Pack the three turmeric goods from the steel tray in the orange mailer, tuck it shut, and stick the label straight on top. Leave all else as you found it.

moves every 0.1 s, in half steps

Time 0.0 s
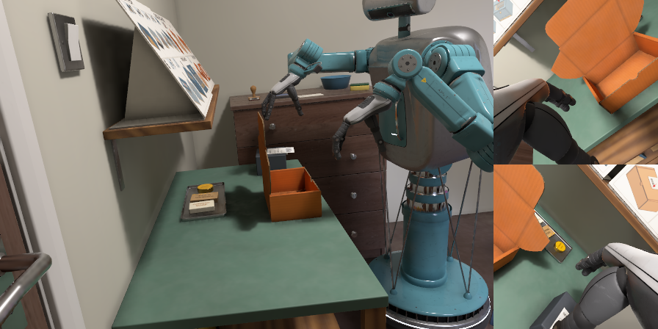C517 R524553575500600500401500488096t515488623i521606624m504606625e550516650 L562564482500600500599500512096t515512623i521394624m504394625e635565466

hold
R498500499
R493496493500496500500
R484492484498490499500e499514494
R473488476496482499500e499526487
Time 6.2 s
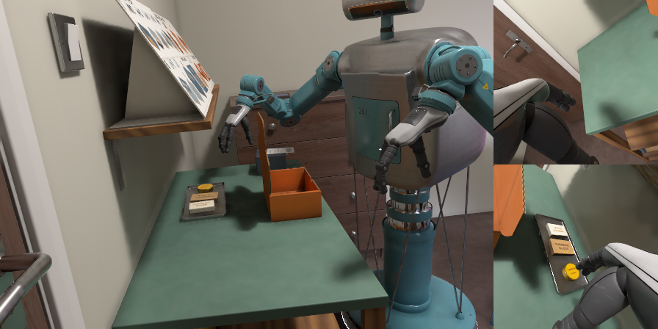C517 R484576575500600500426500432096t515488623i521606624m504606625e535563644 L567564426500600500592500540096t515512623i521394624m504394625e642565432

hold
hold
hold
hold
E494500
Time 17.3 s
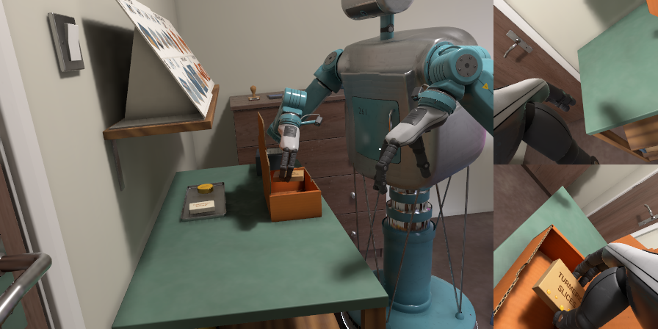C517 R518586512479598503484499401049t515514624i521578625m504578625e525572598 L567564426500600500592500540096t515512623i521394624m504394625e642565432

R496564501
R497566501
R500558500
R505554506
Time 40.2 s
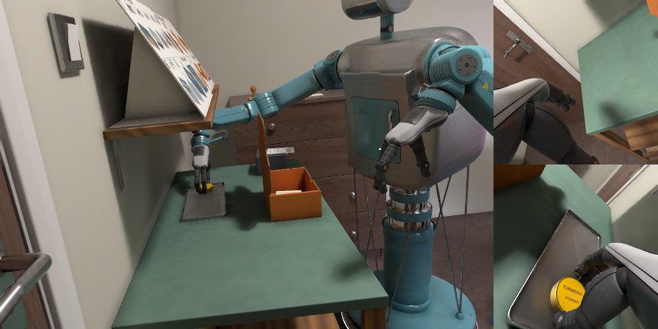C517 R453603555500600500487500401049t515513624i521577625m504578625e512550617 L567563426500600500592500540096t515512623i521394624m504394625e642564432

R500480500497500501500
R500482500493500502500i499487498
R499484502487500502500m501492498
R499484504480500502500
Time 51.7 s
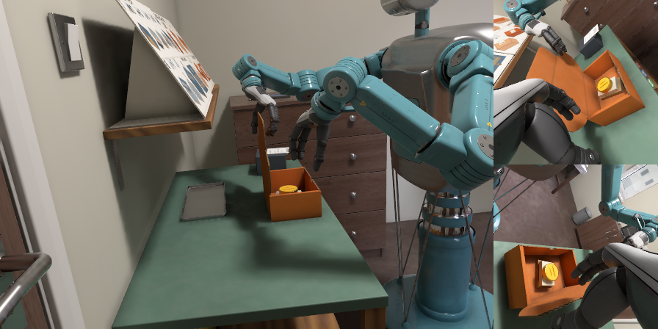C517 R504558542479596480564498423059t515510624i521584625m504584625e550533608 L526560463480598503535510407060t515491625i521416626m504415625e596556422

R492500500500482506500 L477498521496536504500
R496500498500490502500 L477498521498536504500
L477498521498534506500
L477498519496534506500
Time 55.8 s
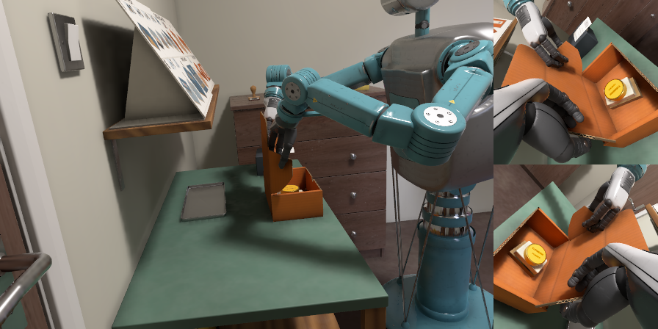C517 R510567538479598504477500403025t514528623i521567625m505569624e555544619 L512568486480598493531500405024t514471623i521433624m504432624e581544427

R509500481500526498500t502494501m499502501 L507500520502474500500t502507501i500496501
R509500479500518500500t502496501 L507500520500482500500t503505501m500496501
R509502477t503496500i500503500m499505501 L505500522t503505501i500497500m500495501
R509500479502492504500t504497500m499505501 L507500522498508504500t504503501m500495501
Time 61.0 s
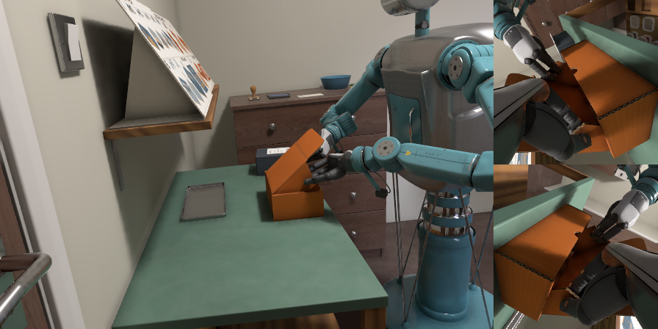C517 R528583535406533498501497400000t515531624i520544623m503545624e580572632 L530583491406534495507504400000t515468623i518456623m505455625e625562417

L500502498t500499500i500501500m500501500
Lt500501500i500499500m500499500
Lt500501500i499498500m500498500
Lt500501499i499495501m500498499
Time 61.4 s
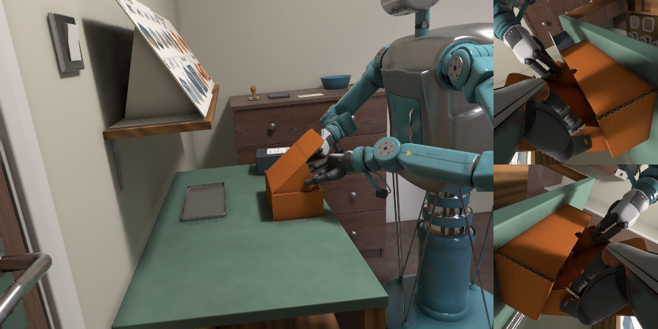C517 R528583536406533498501497400000t515531624i520544623m503545624e580572632 L530583491406534495507504400001t514471624i518456623m504453625e625562417

L498500498t501502500i499495501m500497500
L498500498500500502500t501507500i499483501m500488501
Li500477501m500483501
Lt500504500i502480500m500489500
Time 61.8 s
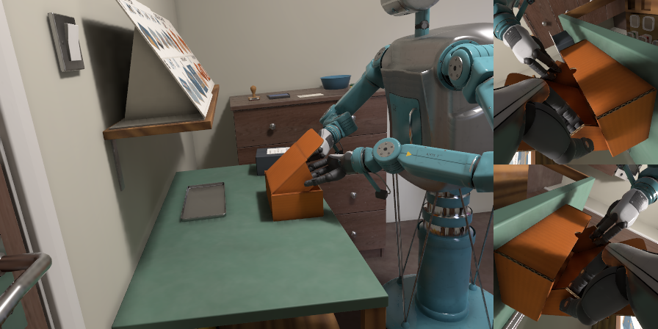C517 R528583535406533498500497400000t515531624i520544623m503545624e580572632 L530583491406533495507504400017t515476624i517444625m504443625e625562417

Lt500499500i502490500m500492500
Rt503516495m502492495 Lt500496501i503498501
Lt500495501i502501501
Lt500496500
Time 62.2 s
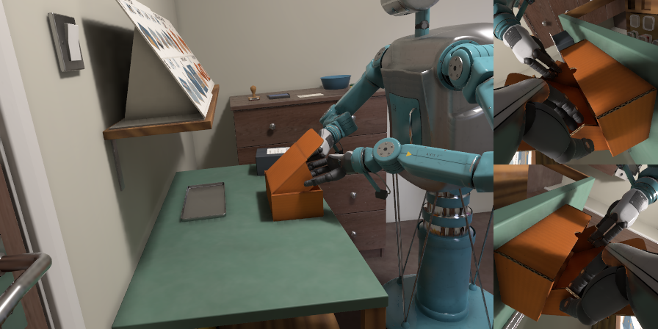C517 R528583536406533498500497400000t515531624i520544623m505545624e580572632 L530583491406533495507504400025t515474625i520434625m504435625e625562417

Rm499494497 L500500498
L500500496
L500500494
Rm502492495 L508498494502500498500
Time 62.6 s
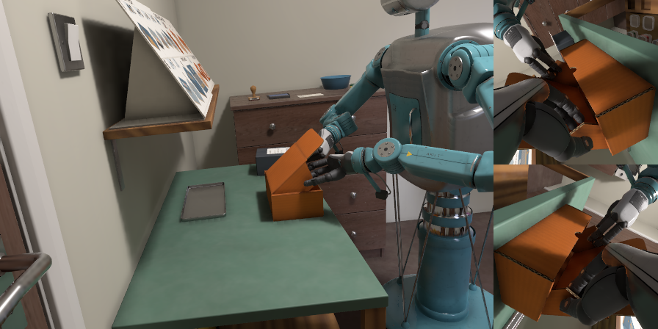C517 R528583536406533498500497400000t515531624i520544623m503545625e580572632 L530583490406533495507505400022t515472624i521434626m504435625e626561417

L522494495508500496500
L536490494514500493500t500505500i500495500m500494500
Rm500494496 L544488491519498491500t500511500i500490500m500489500
L543490483521496487500t500516500i500485500m500484500
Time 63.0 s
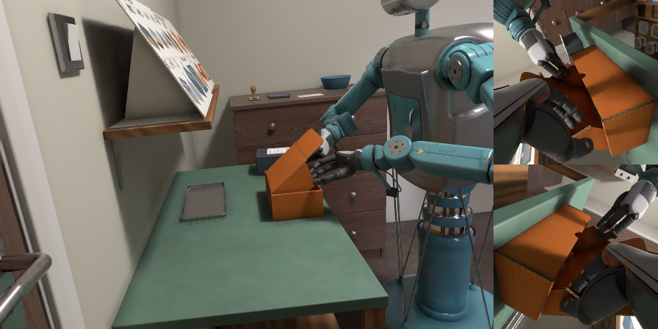C517 R528583536406533498501497400000t515531624i520544623m506545624e580572632 L537581489408538498508514401031t515476624i521430626m504430625e632558415

L532492468523492481500t500518500i500483500m500483500
L515496457521486477500t500519500i500482500m500482500
L501498452517482477500t500518500i500483500m500483500
L489500453513478475500t500512500
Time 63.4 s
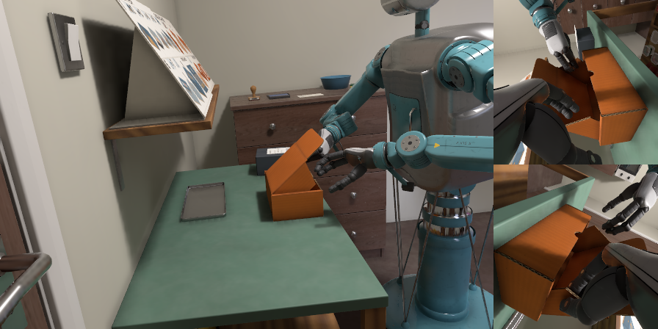C517 R528583536406533498500497400000t515531624i520544623m505545624e580572632 L541581480415553497520526405074t515498625i521408626m504408626e639550411

L481498455510476473500
L476494463506476474500
L472494470504478474500
L470492476504478472500
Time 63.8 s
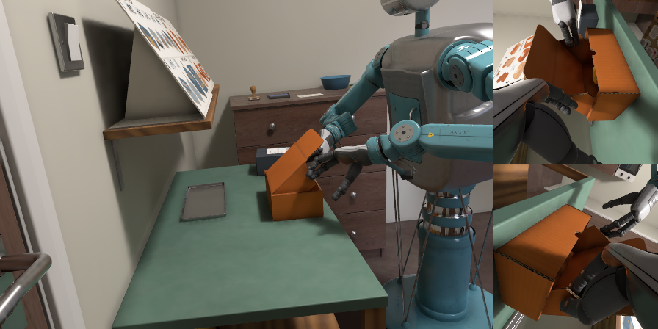C517 R528583536406533499500497400000t515531624i520544623m505545624e580572632 L537581472429569487541525412086t515504624i521403626m504403626e633545409

L469488482502478472500
L467486488500478472500
L468488494500480470500
L466488502500480470500
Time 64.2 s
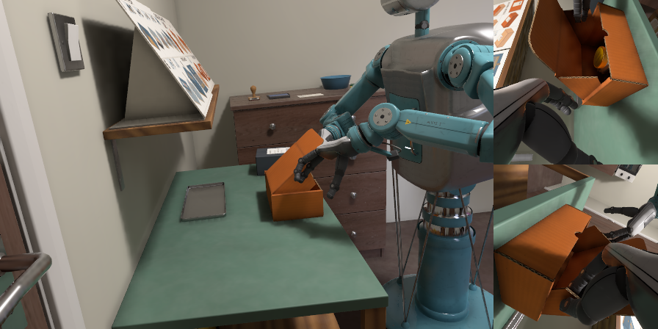C517 R528583536406533499500497400000t515531624i520544623m505545624e580572632 L531579468449583477559515421086t515504624i521403626m504403626e621548410

L466486508498482470500
L467486514498482468500
L467488518498482468500
L465492524498482468500
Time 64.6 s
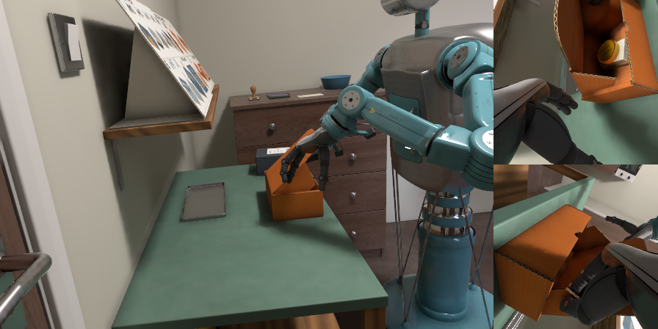C517 R528583536406533499500497400000t515531624i520544623m505545624e580572632 L524577471473592471571499429086t515504624i521403626m504403626e601555420

L466494528496482470500
L468494530496482470500
L468496532496482468500
L468498536498482468500
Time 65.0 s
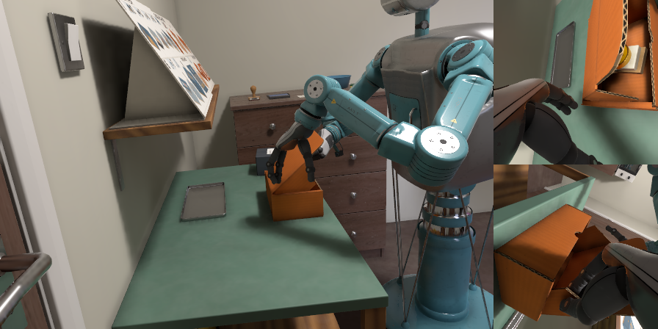C517 R528583536406533499500497400000t515531624i520544623m505545624e580572632 L518576477500594467577479440086t515504624i521403626m504403626e582555433

L468500538496482470500
L470502538496484470500
L472504540496484470500e443464560
L472506542496482470500e447454557
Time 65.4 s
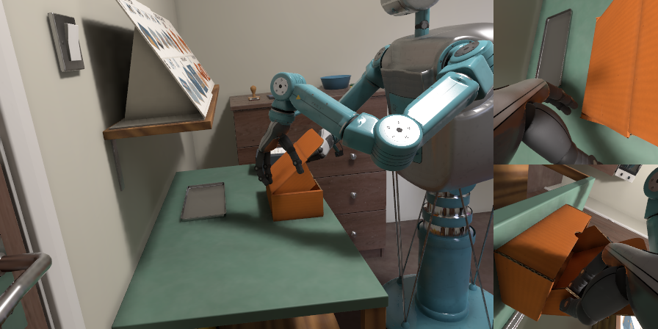C517 R528583536406533499500497400000t515531624i520544623m505545624e580572632 L513576486526590466577459451086t515504624i521403626m504403626e569550447

L472508542496482470500e452452561
L474510542496484470500e456456569
Rt504516495m500493496 L476510541496484470500e461458577
L480512539496484472500e467458578
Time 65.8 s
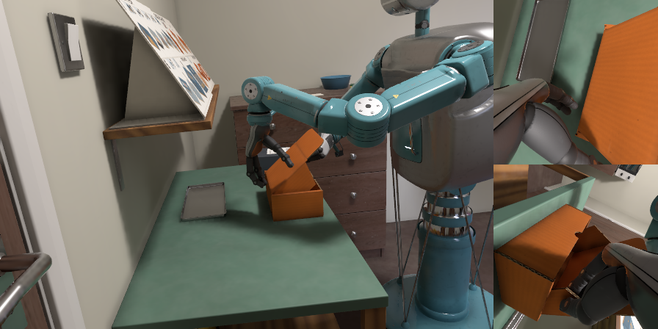C517 R528583536406533499500497400000t515531624i520544623m505545624e580572632 L509577495550580468571440462086t515504624i521403626m504403626e559540462

L486514531495486476500e476462572
L495520520495492484500e485478553
L505530510497496490500e499498520
L510530501500498498500e503510488
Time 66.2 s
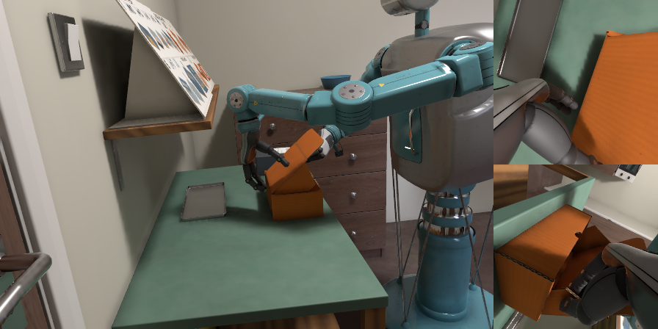C517 R528583536406533499500497400000t516531624i520544623m504545624e580572632 L508581500563571469564430469086t515504624i521403626m504403626e556535474

L508518498502498508500e508512465
L506508500505498510500e508510463
L504502500
hold
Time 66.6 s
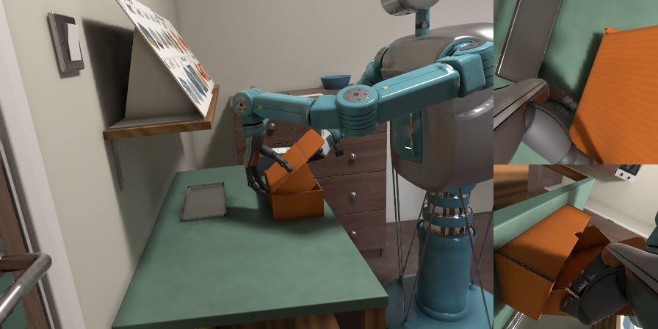C517 R528583536406533499500497400000t516531624i520544623m504545624e580572632 L510584500560574471567433468087t515505624i521403626m504403626e557536468

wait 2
Rt502509498i500496499m501496498
Rt500501500i500499500m500499500 Lt501498501
R498500502t500499500i500501500m500501500
Rt500499500i500502501m500502500 Lt501498500
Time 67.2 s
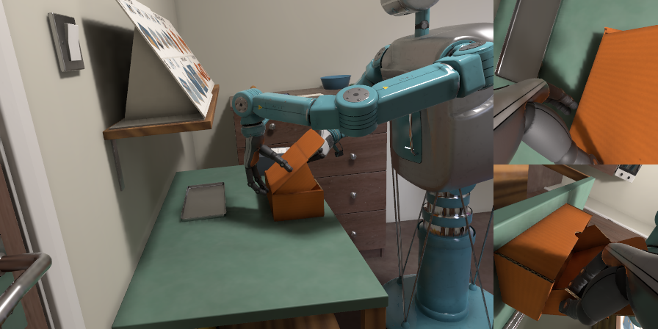C517 R528583536406533499500497400001t515529624i520545624m504546625e580572632 L509584500561574471567433468086t515504625i521403626m504403626e557536468

Rt500498499i500502500m500503499
R500500500i500503500
Rt500493500i500513501m499512500
Ri500519502m500515501
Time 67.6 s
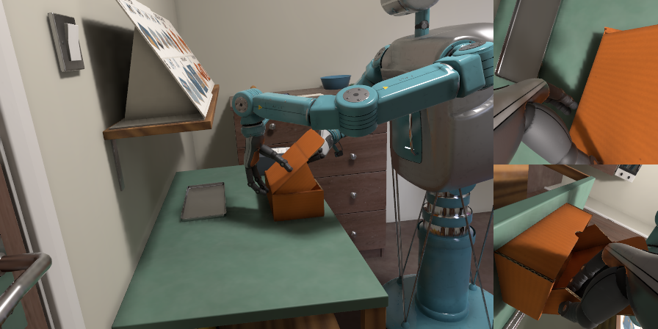C517 R528583536406533499500497400012t515526623i520552624m504553624e580572632 L509584500561574471567433468086t515504624i521403626m504403626e557536468

Rt500497501i501516501m500515501
Rt500501501
Rt500504500i501503500
Rt500505500
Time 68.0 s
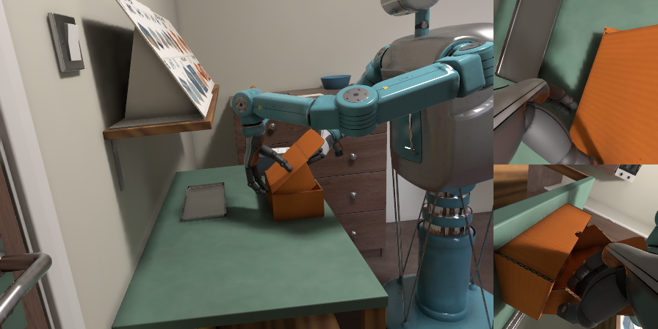C517 R528583536406533499500497400024t515526624i521565625m504565625e580572632 L509584500561574471567433468086t515504624i521403626m504403626e557536468

hold
R500500502
R500500506
R500500506 Lt500498501
